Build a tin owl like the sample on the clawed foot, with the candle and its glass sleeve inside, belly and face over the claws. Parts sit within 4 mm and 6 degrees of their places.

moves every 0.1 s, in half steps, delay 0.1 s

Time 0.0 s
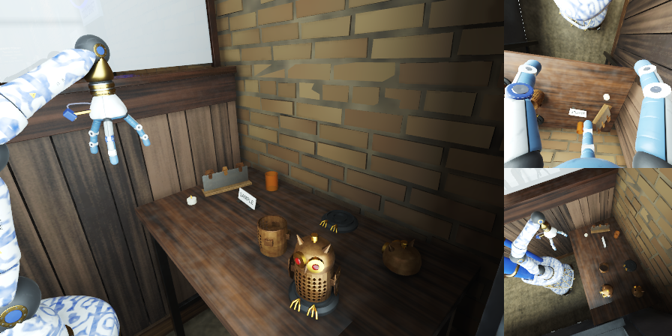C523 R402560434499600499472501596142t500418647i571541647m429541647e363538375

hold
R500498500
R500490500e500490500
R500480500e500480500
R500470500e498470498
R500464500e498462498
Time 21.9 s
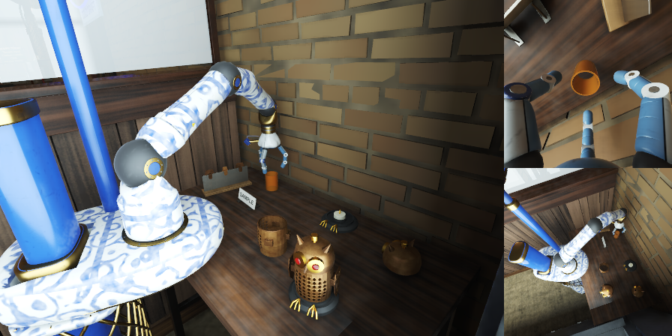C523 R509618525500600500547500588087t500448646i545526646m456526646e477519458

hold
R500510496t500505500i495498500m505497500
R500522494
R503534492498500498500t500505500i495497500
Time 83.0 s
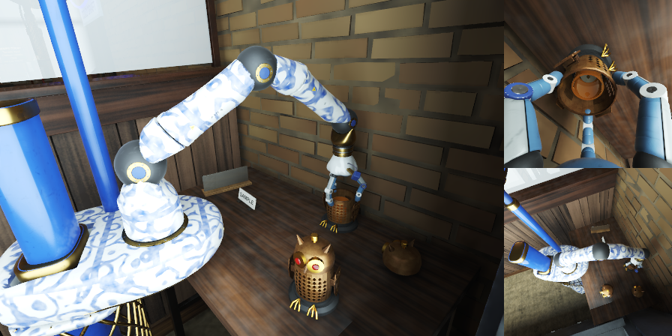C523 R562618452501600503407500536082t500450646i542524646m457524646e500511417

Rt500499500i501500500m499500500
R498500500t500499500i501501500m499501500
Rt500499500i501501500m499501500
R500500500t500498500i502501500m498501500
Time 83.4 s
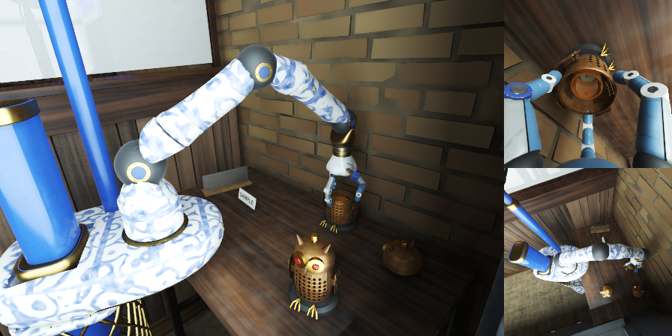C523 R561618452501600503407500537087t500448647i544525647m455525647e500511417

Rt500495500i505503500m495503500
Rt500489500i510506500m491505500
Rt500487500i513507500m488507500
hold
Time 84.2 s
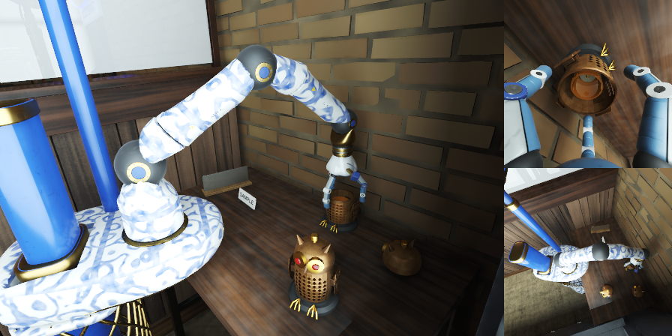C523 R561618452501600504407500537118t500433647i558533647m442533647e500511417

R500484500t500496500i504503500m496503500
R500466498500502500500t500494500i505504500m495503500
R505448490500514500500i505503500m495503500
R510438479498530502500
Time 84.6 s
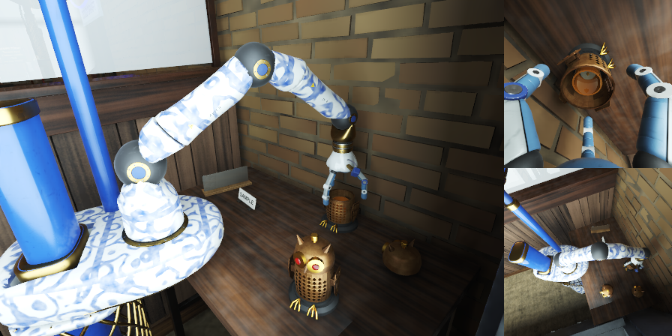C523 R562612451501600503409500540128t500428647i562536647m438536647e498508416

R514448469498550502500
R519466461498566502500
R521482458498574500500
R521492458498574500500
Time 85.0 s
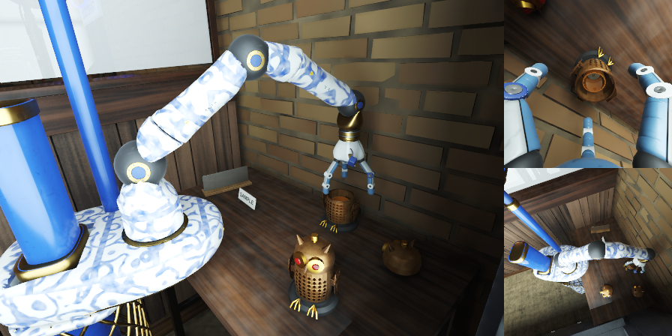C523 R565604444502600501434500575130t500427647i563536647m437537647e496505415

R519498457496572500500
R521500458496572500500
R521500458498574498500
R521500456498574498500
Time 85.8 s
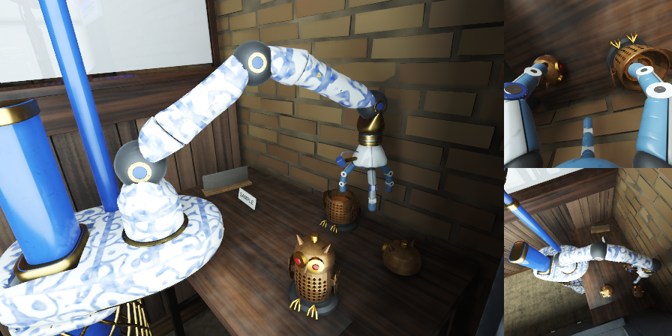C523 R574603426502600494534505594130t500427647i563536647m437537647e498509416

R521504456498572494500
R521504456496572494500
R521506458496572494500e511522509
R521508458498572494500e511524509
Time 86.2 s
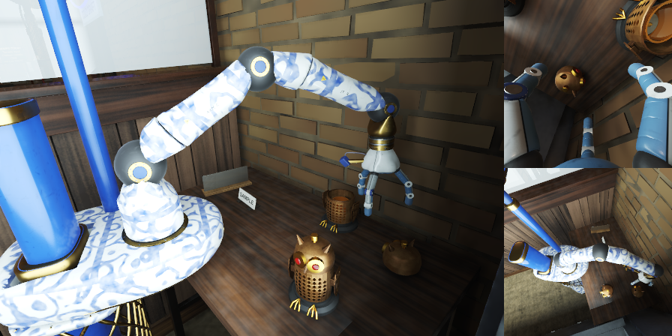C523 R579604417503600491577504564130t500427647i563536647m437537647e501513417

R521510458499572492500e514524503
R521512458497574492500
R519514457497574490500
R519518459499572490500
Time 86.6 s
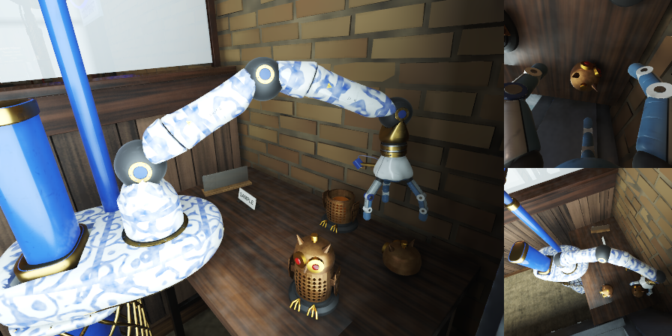C523 R583607408503599488599499516130t500427647i563536647m437537647e504519417

R519528459499568490500
R521536460499560492500
R516538471498540494500
R507532485498520496500
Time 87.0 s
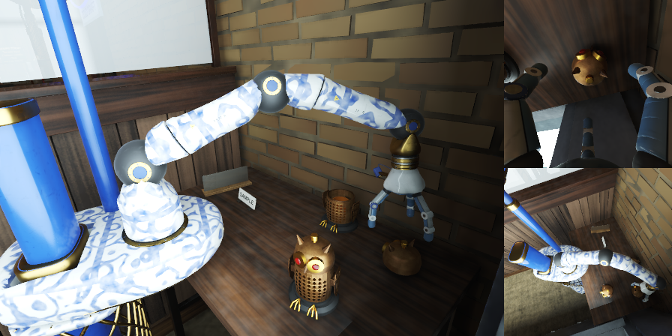C523 R587614400502599485597494475130t500427647i563536647m437537647e508527415

R502518496
hold
R500500500
hold
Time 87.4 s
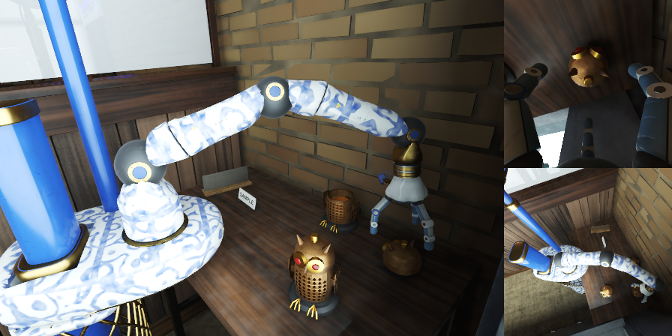C523 R587616399503599485596493472130t500427647i563536647m437537647e508528416

R500502500t500505500i498499500m502499500
R500512500t500507500i496498500m504498500
R500526498
R502546498500502500500t500502500i496498500m504498500
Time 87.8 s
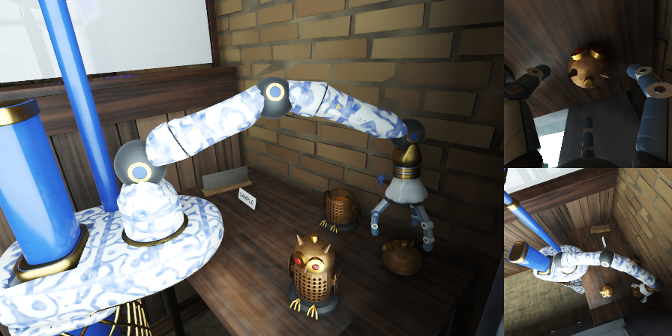C523 R587619399503599485596493472121t500433647i560535647m440535647e509529416

R502560496i496498500m504498500
R502566498t500501500i496498500m504498500
R500562498t500502500i496498500m504498500
R500548500t500503500i496498500m504497500
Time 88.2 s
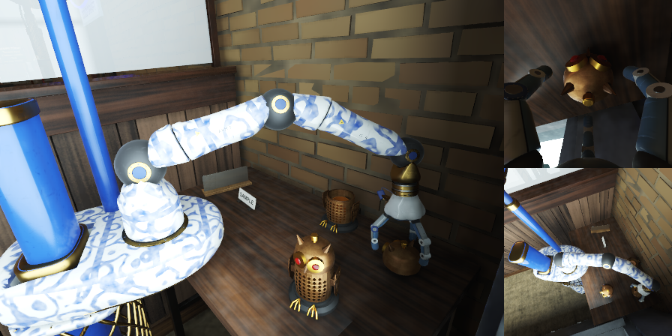C523 R588631399503599485596493471113t500435647i556532647m445533647e511537415

R500534500t500503500i496498500m504497500
R500518500t500503500i496497500m504497500
Rt500503500i496497500m504498500
Rt500503500i496497500m504498500
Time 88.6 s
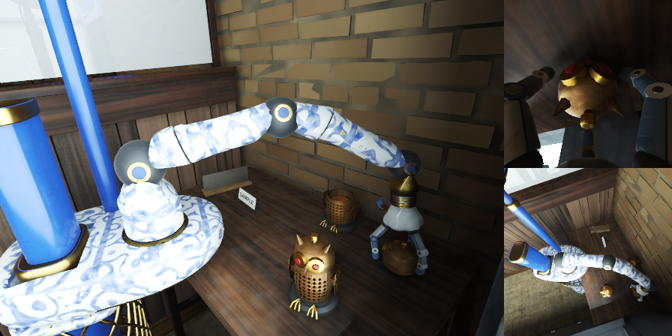C523 R588636399503599485596493471104t500438647i551529647m449529647e512540415

Rt500504500i496498500m504498500
Rt500504500i496498500m504498500
Rt500504500i496498500m504498500
Rt500504500i496498500m504497500
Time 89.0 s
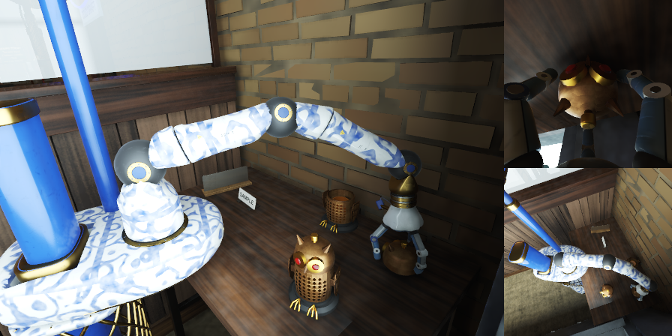C523 R588636399503599485596493471094t500443647i546527647m454527647e512539415

Rt500504500i496498500m504497500
Rt500503500i500499500m504497500
Rt500503500i501500500m500501500
Rt500504500m500501500
Rt500501500i498500500m502499500
Rt500506500i489494499m511493499
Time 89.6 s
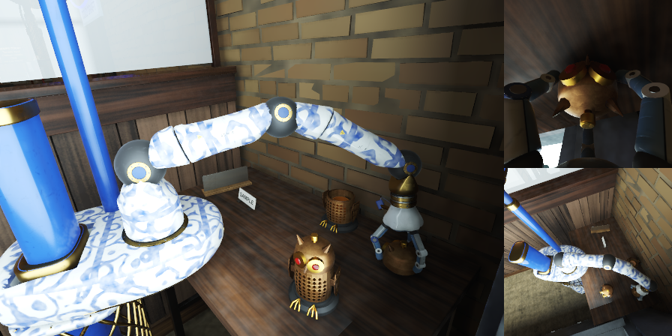C523 R588636399503599485596493471087t500448647i545526647m457525647e512539415

Rt500513499i480489497m520488496
Rt500519497i475486495m525485494
Ri476487495
R500496500
R500482500
R498466502502498500500
R495442510502488500500
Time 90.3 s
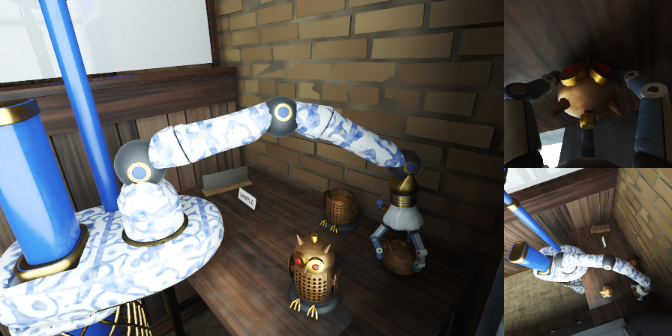C523 R588634399503599485596493471084t500449646i544525647m458524646e512537415

R490428519502472502500
R481426535504450504500
R474434548506432506500
R469438558506422504500
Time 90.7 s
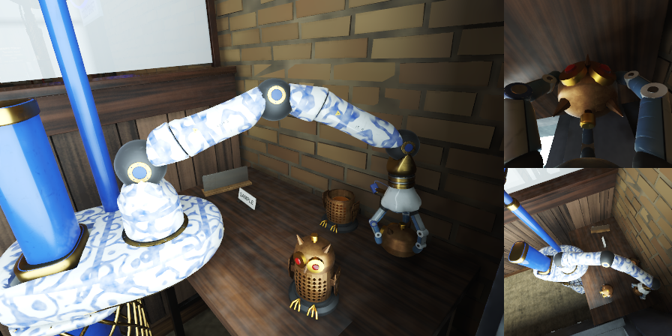C523 R585621404505599489600495497084t500449646i544525646m458524646e507523416

R467442562506420504500e465436507
R467444562504422502500
R469446560504422502500
R467450562504420500500
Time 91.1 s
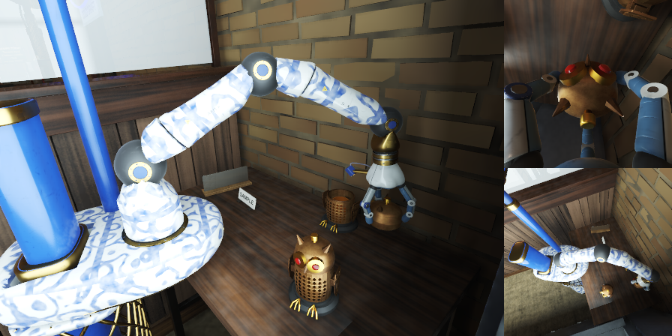C523 R579609417508600496586496551084t500449646i544525646m458524646e499510417

R467460566504420498500
R464474573502422496500
R462484575502422496500
R462488577502422494500
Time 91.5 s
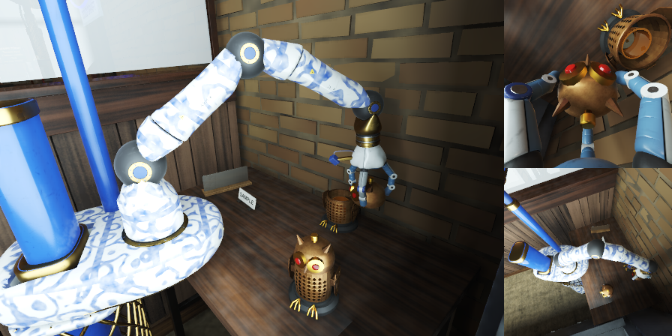C523 R572602432510599503544493590084t500449646i544525646m458524646e493502416

R462492575501424492500
R462502573501434492500
R467512568500448494500
R476522546500468496500
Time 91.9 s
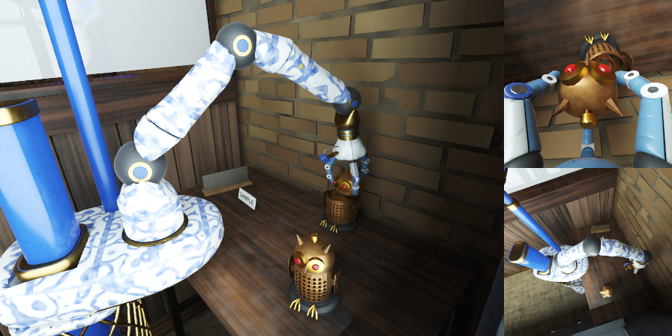C523 R564601447512599509494491599084t500449646i544525646m458524646e489499417

R488526523500486498500
R495518508502496500500
hold
hold
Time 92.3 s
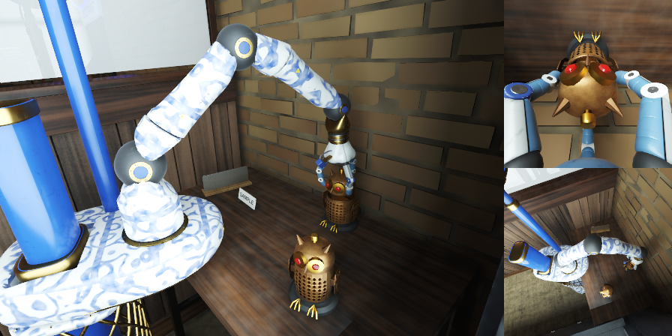C523 R561606452512599511483491598084t500449646i544525646m458524646e490500418

hold
R500500500
R500506500498500502500
R500508500
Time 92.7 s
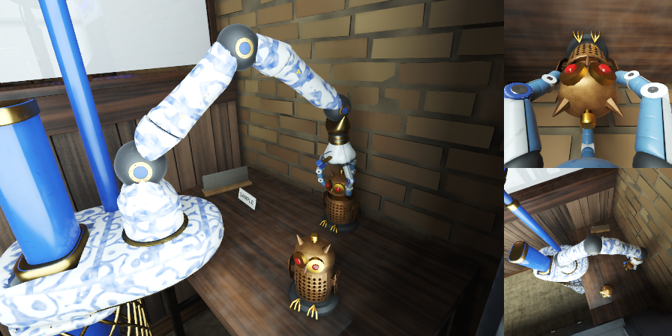C523 R561606452511599511483491598084t500449646i544525646m458524646e491500418

R500510500
R500510498498500500500
R500510498
R500510500
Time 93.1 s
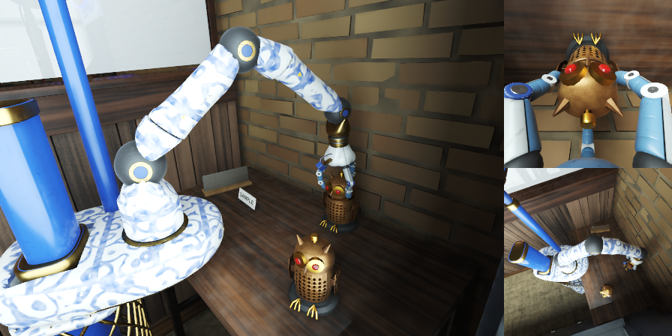C523 R561609452511599510483492598084t500449646i544525646m458524646e491502419

R500510500
R500510500
R500510500
R500506498
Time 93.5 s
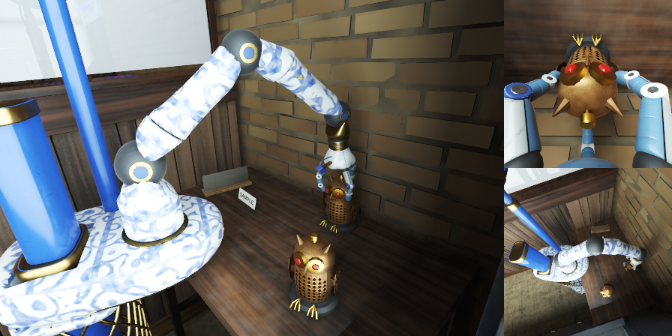C523 R561611452511599509483492598084t500449646i544525646m458524646e492503419

R500502498
R500498500
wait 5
Rt500511499i485490498m516491498
Rt500503500i496498500m504498500
Rt500499500i500501500m499500500
Rt500499500i501501500m499501500
Rt500498500i501501500m499501500
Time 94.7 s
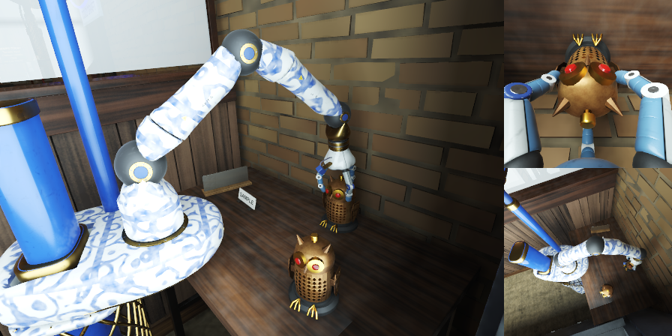C523 R561611452511599510483492598088t500447647i545526647m456525647e492503419

R500496498t500498500i502501500m498501500
R500484498t500494500i506503500m493504500
R500470500t500489500i510506500m489506500
R498450500t500485500i513507500m486508500
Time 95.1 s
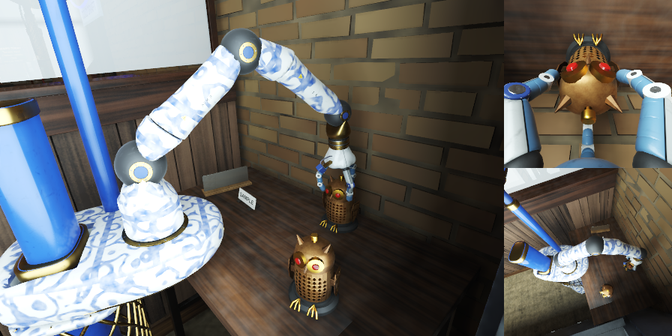C523 R562608452511599510483492598101t500440647i551529647m450529647e491501419

R498432500t500486500i512507500m487508500
R496414498
R490404497
R473406490
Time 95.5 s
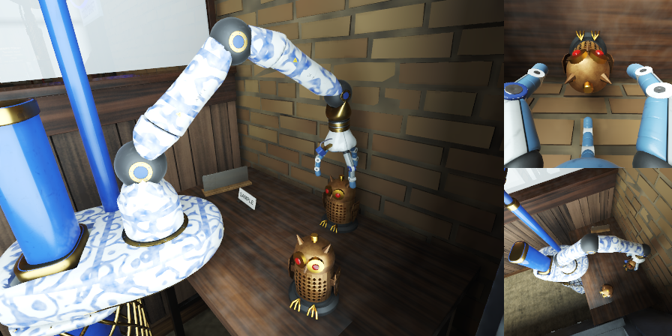C523 R561591452511599510483492598129t500427647i562536647m437536647e485495416

R457416483
R448434478
R447452480
R459468485
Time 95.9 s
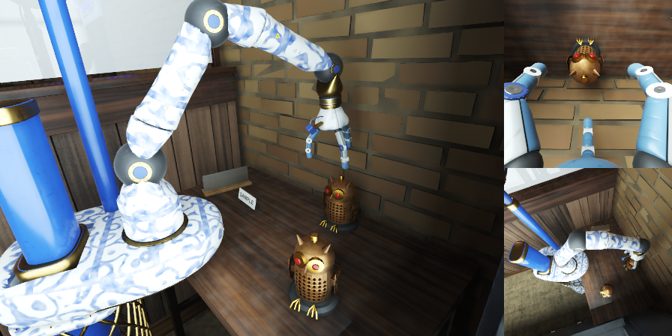C523 R551577448512599510483492598130t500426647i563536647m437536647e474485412

R473480488t500501500
R487490493
hold
hold
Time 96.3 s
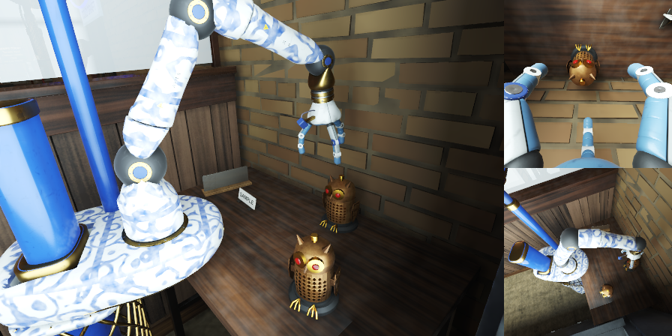C523 R548574446511599510483492598129t500427647i563536647m437536647e470483410

hold
hold
hold
hold
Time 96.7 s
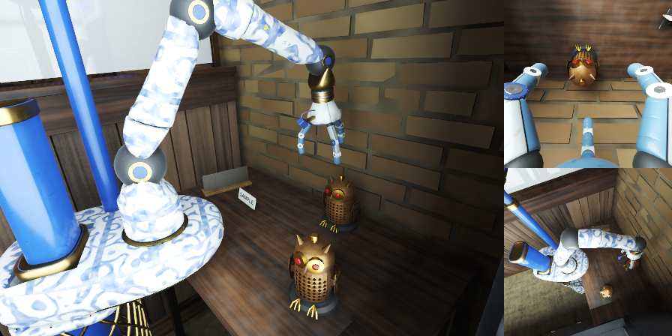C523 R548574446511599509483492598129t500427647i563536647m437536647e470483410

hold
hold
hold
hold
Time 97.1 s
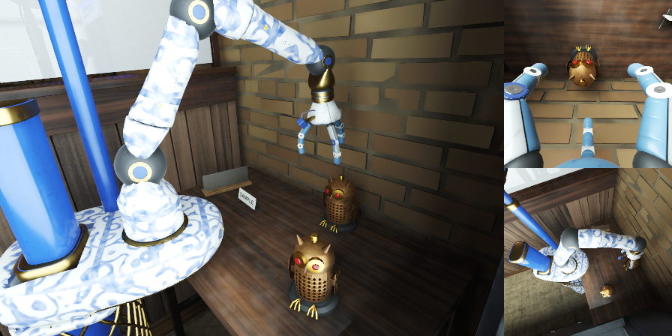C523 R548574446511599509483492598129t500427647i563536647m437536647e470483410

done
